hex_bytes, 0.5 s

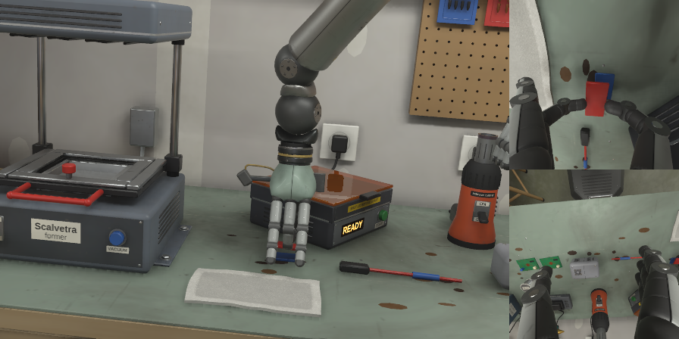R 438 163 841, 0 100 0, -100 0 9, 126, tips 0 -75 145, 23 74 147, 0 74 147, -23 74 147. L 86 379 999, 1 99 -11, 12 10 99, 23, tips 0 23 129, 23 -91 139, 0 -18 131, -23 -91 138. Camera 407, 2 24 97, 100 -7 0

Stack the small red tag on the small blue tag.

8008008008008008000008008008008008008008008008008008008008138228258027EC78AEDB800800800800800800800800800800800800
